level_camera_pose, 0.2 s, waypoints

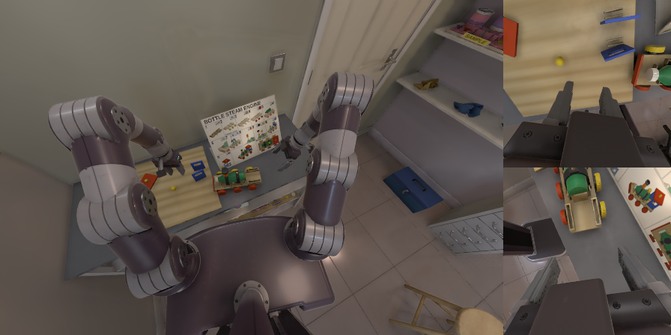R 125 668 449, -48 87 -8, -17 -1 99, 94. L -340 660 380, 1 100 -1, 100 -1 0, 44. Base. Camera 837, 0 85 52, 100 0 0
R531667362452587492483499599094 L415665345501600499600499500044 B500500500

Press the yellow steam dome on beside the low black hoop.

L399675343500600498595500530044
